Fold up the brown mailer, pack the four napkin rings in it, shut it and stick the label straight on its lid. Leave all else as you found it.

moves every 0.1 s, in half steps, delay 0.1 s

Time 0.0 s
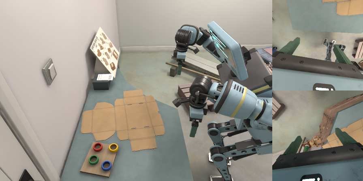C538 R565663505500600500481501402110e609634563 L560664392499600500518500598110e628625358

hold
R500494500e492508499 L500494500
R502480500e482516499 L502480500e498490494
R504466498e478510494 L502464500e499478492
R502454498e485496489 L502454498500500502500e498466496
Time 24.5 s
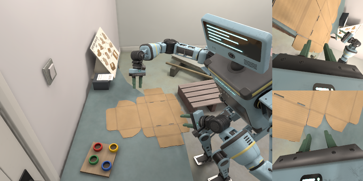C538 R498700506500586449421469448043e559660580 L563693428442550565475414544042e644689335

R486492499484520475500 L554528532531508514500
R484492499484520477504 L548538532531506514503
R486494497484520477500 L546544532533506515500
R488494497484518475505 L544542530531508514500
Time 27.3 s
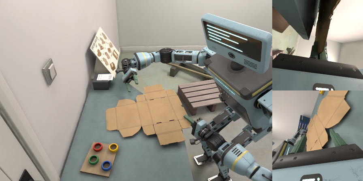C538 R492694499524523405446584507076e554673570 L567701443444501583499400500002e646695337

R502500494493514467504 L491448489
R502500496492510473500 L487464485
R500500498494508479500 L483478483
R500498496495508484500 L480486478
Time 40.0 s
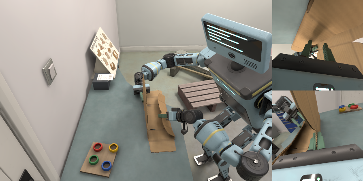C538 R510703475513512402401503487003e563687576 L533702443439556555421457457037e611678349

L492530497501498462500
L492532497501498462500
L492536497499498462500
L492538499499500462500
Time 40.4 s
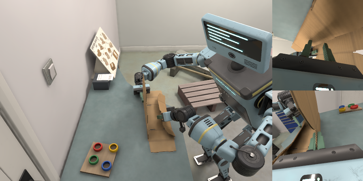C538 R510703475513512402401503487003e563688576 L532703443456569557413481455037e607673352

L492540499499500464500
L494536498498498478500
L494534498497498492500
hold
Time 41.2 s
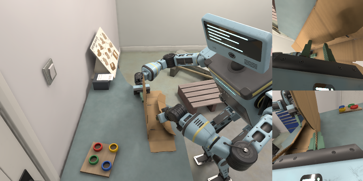C538 R510703475513512402401503487003e563688576 L531705443472576559411501455037e602672357

hold
hold
hold
hold
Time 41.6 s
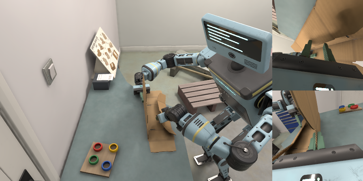C538 R510703475513512402401503487003e563688576 L531705443471576559411501455037e602672357

hold
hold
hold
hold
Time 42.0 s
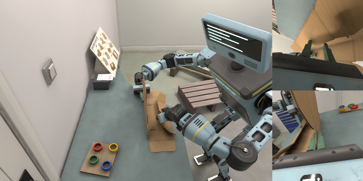C538 R510703475513512402401503487003e563688576 L531705443471576559411501455037e602672357

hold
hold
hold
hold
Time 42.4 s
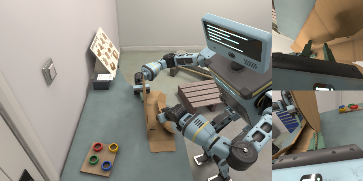C538 R510703475513512402401503487003e563688576 L531705443471576559411501455037e602672357

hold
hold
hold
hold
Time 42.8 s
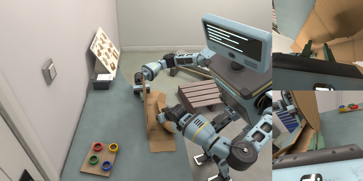C538 R510703475513512402401503487003e563688576 L531705443471576559411501455037e602672357

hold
L516504501
L536484501
L550476496500510504500
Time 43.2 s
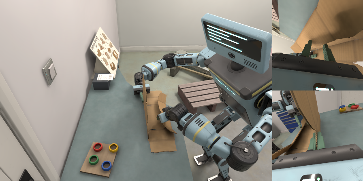C538 R510703475514512402401504486002e562687576 L535704443471577558411501455037e603670356

L559482489504522504500
L558496481506528502500
L550506478506528502500
L529506486506518502500
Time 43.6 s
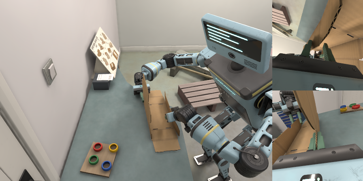C538 R510703475515512402401504485002e562687576 L547702440481574564404500472037e610673349

hold
hold
hold
L500500500
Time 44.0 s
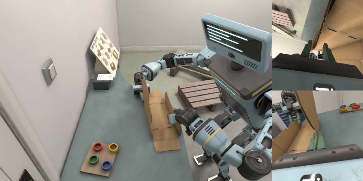C538 R510703475515512402401504485002e562687576 L548702439482573566403500474037e611674348

L502500494
L515504463502506500500
L528510430504512500500e551508462
L527512416504514500500e555506460
L514510423504512500500
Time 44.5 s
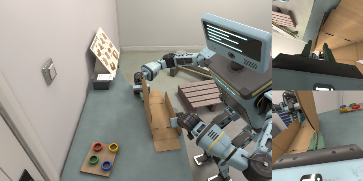C538 R510703475515512402401504485002e562687576 L552704429486572568402500480037e620675342

L484510445502508500500
L456508468
L442502495
L440496517
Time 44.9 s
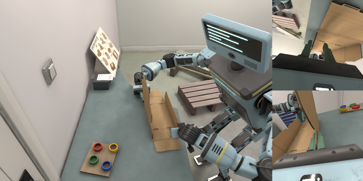C538 R510703475515512402401504485002e562687576 L549705419489571570401500485037e621676342

L451492540
L466492553
L487496561
L505498565
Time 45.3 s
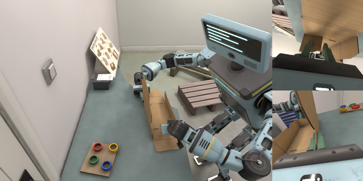C538 R510703475515512402401504485002e562687576 L538704427489571570401500485037e609676351

L521500562
L528498554e494494506
L519498534e498494502
L504500506e500498500
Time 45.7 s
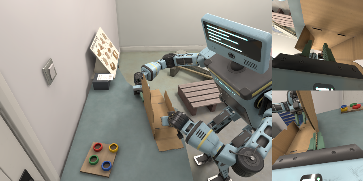C538 R511703475516512402401504484002e562687576 L542703440489571569401500485037e607675353

L484504469e506502494
L473504438e511502489
L482504420e524504478
L498506420e530502472
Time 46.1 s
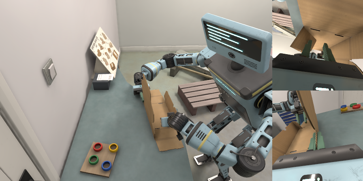C538 R510703475516512402401504485002e562687576 L539704431489571569401500485037e609675350

L504502448
hold
hold
hold
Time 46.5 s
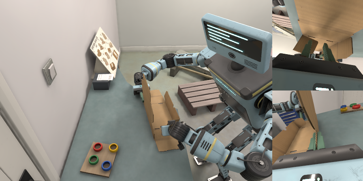C538 R510703475516512402401504485002e562687576 L539704422489571570401500485037e612675348

hold
hold
L477496462500500500495
L456494424
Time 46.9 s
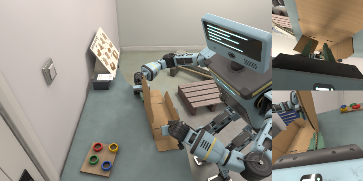C538 R510703475516512402401504485002e562687576 L539704422489571569401500485037e612675348

L442492417500500500495
L437494431
L429496454500500500495
L422498474
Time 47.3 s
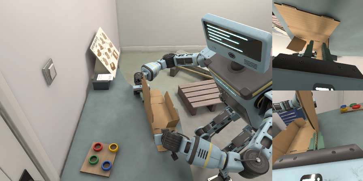C538 R510703475516512402401504485002e562687576 L526703405489571570401500485023e605673354

L430498502500500500495
L447502540
L476508554498498500495
L509516543
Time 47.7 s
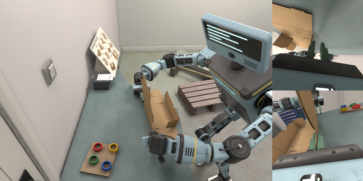C538 R510703475516512402401504485002e562687576 L513702407490570570401500485017e596670365

L536518531500498502497
L552512530
L551504542500492500497
L542502557500484500500e531502462
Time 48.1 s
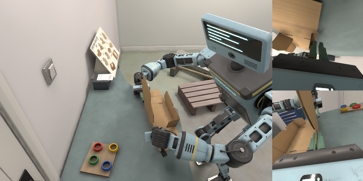C538 R511703475516512402401504484002e562687576 L521705416487571569402499483002e603675357

L529500566500476500497e520496476
L517500570500472500500
L495502566500470498500
L465508559498470498500
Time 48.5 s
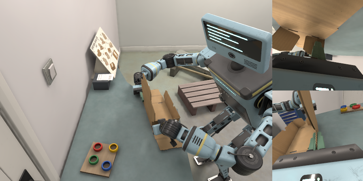C538 R510703475516512402401504484002e562687576 L526705429474570566407499464000e605674354

L457500535498474500500
L476500520
L493500509
hold
